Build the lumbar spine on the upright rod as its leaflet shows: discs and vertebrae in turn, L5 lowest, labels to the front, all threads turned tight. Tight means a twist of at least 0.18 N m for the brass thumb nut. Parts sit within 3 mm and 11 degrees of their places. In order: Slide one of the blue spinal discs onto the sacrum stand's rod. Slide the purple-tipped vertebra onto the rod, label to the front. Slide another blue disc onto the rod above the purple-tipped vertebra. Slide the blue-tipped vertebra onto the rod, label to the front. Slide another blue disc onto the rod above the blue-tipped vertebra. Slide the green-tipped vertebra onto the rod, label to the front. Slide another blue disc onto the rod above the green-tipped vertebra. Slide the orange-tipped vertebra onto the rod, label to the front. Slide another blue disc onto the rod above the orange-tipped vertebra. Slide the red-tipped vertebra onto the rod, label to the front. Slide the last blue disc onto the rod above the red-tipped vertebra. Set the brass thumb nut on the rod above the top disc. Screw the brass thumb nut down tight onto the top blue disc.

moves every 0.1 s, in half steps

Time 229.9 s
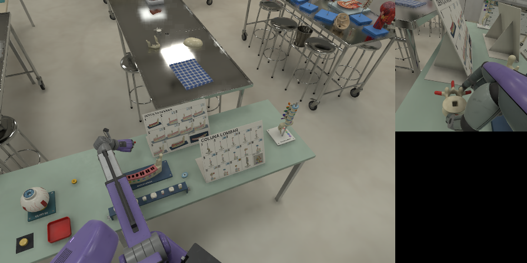C550 R406820481491589545598501519024t515514622i516575623m507533570r492528564l483531557e396775428

R599424496502460499500
R597426504502458499500
R597424513502458499500
R593424524502460499500
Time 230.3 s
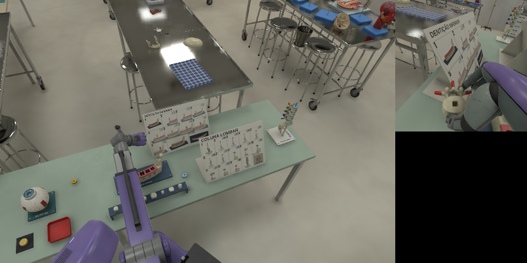C550 R422807481480589542591500542024t515514622i516575623m507533570r492528564l483531557e420763422

R594424532500460500500
R592426538500458500500
R591426541503458501500t503520496i502476495m500500499r500501498
R590426539503458501500
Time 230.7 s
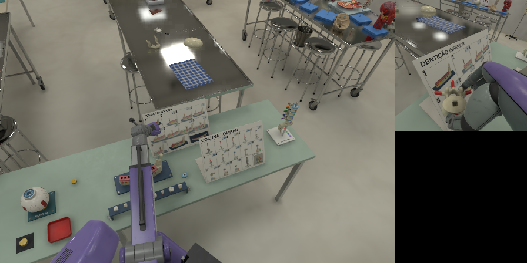C550 R441792488468589534573501568024t515514622i516575623m507533570r492528564l483531557e443752425

R591424541502458499500
R591426541502458499500
R591426541502458499500
R591426541500460500500
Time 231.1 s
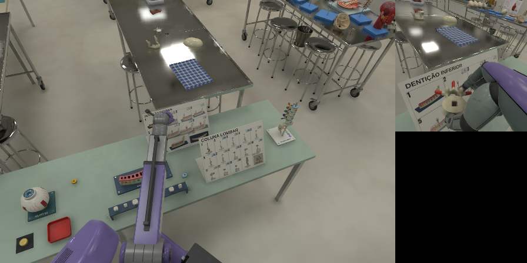C550 R458778496460589524552500585024t517514622i515574623m507533570r492529563l483531557e465740433

R591424541500458500500
R589424541500458500500t500521495
R588426540503458501500
R583430538503460501500
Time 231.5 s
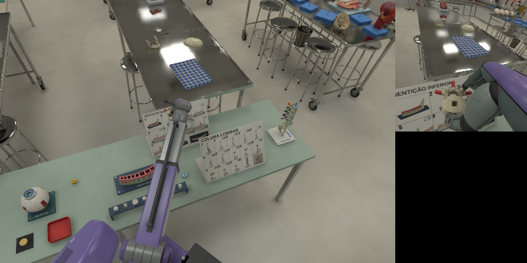C550 R473765502456589514530500595024t517514622i515574623m507533570r492529563l483531557e488728445

R578434536501464502500
R559448528500472500500
R541464517500480500500
R520482508
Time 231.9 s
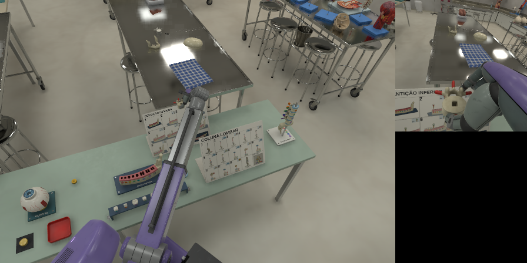C550 R488754508454589503507500600024t516514622i515574623m507533570r492529563l483531557e505718456

R505492502
hold
hold
Rt499521496
hold
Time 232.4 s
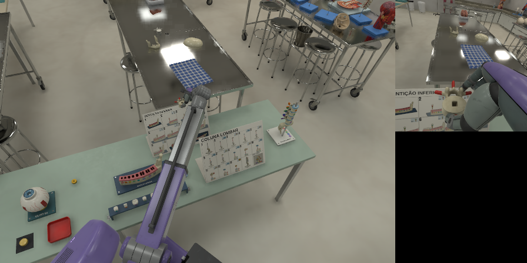C550 R489753509453588503506500600024t516514622i515574623m507533570r492529563l483531557e506718456

R496498497
hold
hold
hold
hold
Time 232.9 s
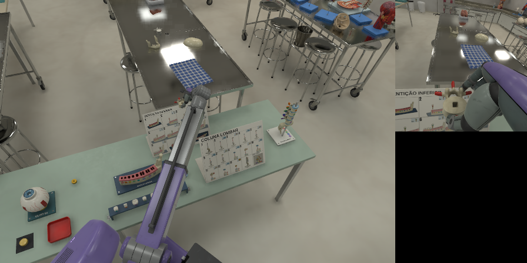C550 R488753509453588503506500600025t514513622i515574623m507533570r492529563l483531557e506718456

Rt502521495 B498498500
B495495500
B491491500
B488487500
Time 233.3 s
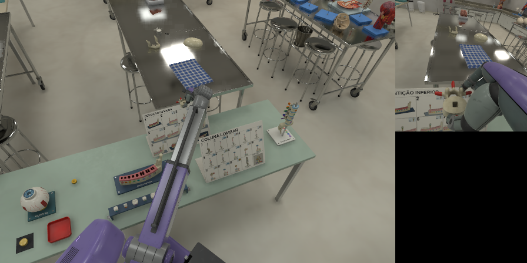C550 R492753509454588503506500600025t514514622i515574623m507533570r492529563l483531557e509718457

B484483500
B481480501
B477477501
B474473500
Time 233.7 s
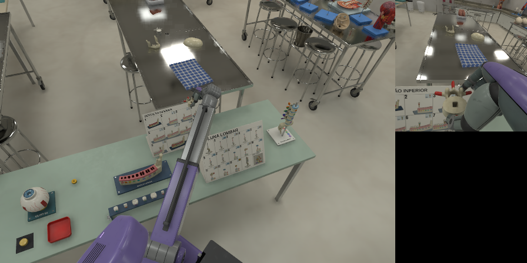C550 R503753511454589503506500600024t514514622i515574623m507533570r492529563l483531557e519718459

B470469500
B467466500
B465464501
B463461501
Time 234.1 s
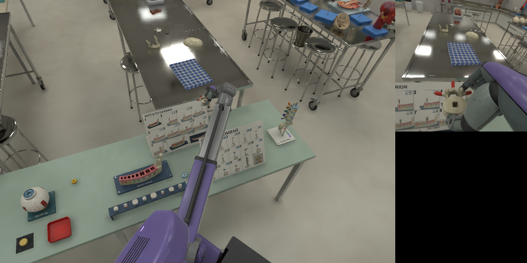C550 R523753515453588503506500600024t514514622i515574623m507533570r492529563l483531557e538718462

Rt503521495 B461459501
B457456500
B456455500
B455453501
